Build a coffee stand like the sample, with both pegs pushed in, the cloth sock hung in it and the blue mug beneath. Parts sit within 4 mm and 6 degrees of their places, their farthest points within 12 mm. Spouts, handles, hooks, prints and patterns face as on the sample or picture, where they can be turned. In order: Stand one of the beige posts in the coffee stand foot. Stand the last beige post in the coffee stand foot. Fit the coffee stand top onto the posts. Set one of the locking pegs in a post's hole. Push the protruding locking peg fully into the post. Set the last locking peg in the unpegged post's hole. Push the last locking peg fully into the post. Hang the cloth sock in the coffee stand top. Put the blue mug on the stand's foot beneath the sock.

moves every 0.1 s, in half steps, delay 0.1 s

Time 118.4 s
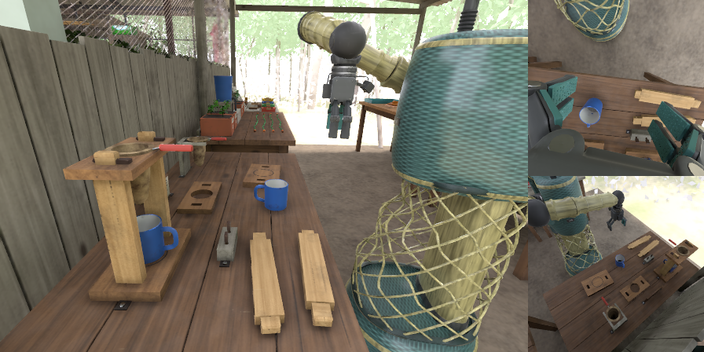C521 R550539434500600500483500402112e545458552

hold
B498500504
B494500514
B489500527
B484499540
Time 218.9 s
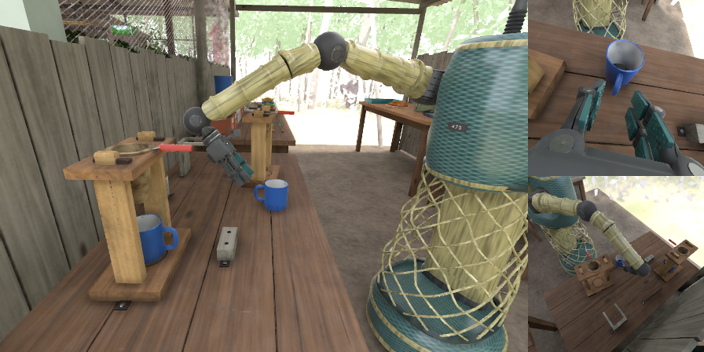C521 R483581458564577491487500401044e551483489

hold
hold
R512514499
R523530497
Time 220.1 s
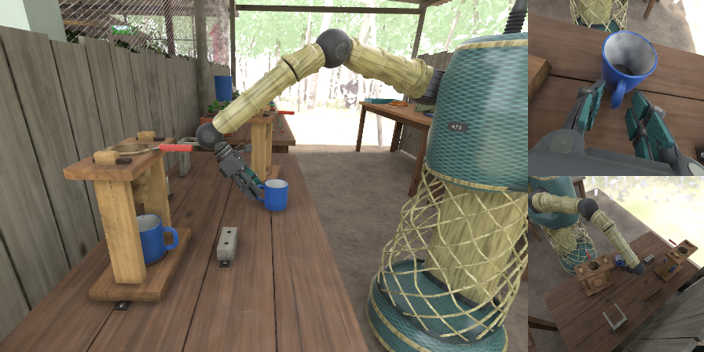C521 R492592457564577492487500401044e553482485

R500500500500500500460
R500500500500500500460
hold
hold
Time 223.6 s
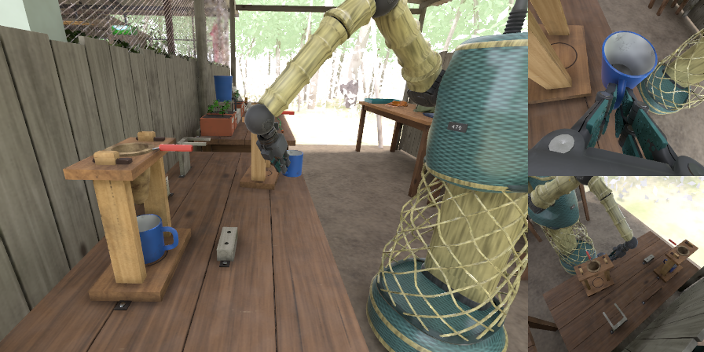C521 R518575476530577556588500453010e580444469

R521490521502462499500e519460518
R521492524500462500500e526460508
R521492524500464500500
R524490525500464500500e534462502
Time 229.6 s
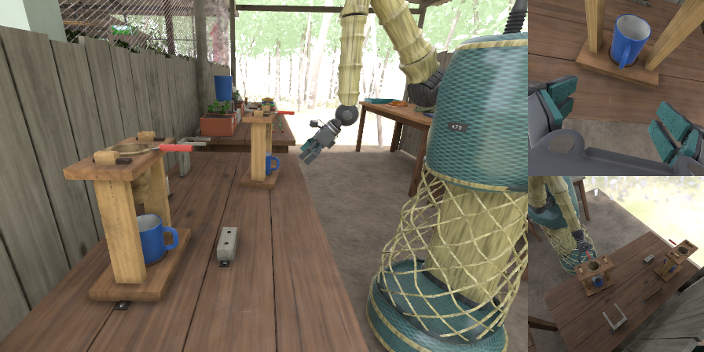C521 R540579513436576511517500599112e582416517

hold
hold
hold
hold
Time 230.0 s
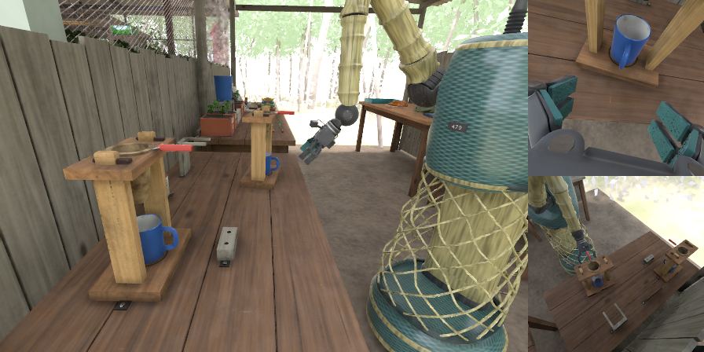C521 R540579513436576511517500599112e582416517

hold
hold
hold
hold
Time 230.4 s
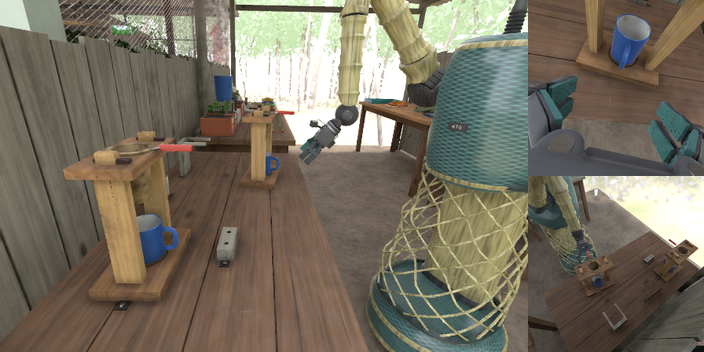C521 R540579513436576511517500599112e582416517

done
